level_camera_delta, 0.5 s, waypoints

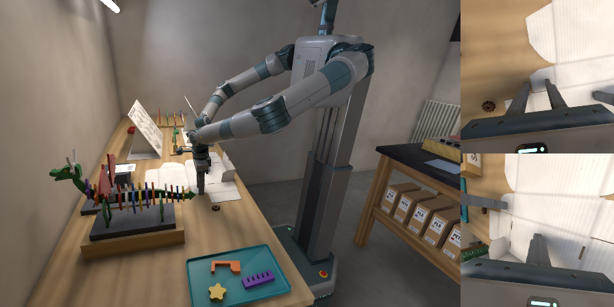R -98 581 1096, 15 83 -55, -25 56 79, 0. L -115 580 911, -2 100 9, -27 -9 96, 43. Base. Camera 1478, 1 40 91, 100 -4 0

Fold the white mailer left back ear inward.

R506509499501499499500 L497497511500500501500 B500500500
